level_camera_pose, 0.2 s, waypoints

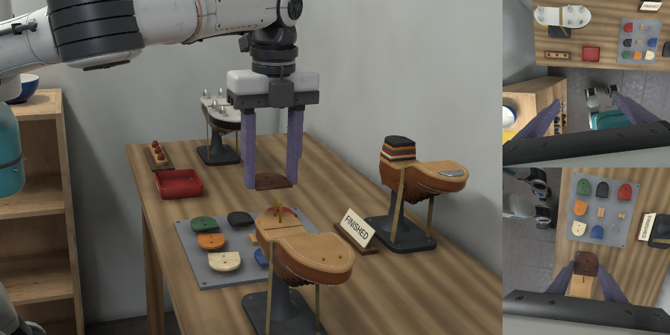R 35 326 850, 0 100 1, 95 -1 30, 57. L -331 101 1286, 0 100 0, 47 0 -88, 128. Camera 531, 1 34 94, 100 -2 0
R509582462500600501595499530057 L417525571500600500547500412128

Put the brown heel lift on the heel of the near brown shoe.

R512583452500600500595500530050
